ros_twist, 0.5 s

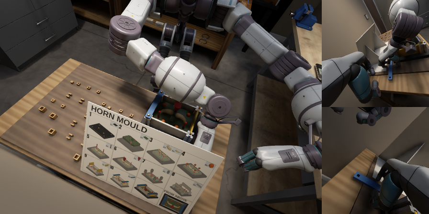R 892 155 819, 10 -3 -99, 96 -26 10, 19, tips 24 31 134, 25 86 136, 9 54 92. L 930 301 956, 3 -13 -99, -26 96 -13, 8, tips 24 -38 133, 26 -79 135, 9 -54 93. Base. Camera 1135 -41 1494, -57 1 -82, -16 98 13

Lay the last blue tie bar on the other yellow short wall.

right_twist: {linear: {x: 0.000, y: 0.000, z: -0.009}, angular: {x: 0.00, y: 0.00, z: 0.00}}
right_gripper: {position: 0.016}
right_thumb: {thumb_x: 0.000, thumb_y: 0.007, thumb_z: -0.001}
right_index: {index_x: 0.000, index_y: -0.007, index_z: 0.002}
right_middle: {middle_x: 0.000, middle_y: 0.000, middle_z: 0.000}
left_twist: {linear: {x: 0.000, y: 0.000, z: 0.000}, angular: {x: 0.00, y: 0.00, z: 0.00}}
left_gripper: {position: 0.008}
left_thumb: {thumb_x: 0.000, thumb_y: 0.000, thumb_z: 0.000}
left_index: {index_x: 0.000, index_y: 0.000, index_z: 0.000}
left_middle: {middle_x: 0.000, middle_y: 0.000, middle_z: 0.000}
cmd_vel: {linear: {x: 0.000, y: 0.000}, angular: {z: 0.000}}
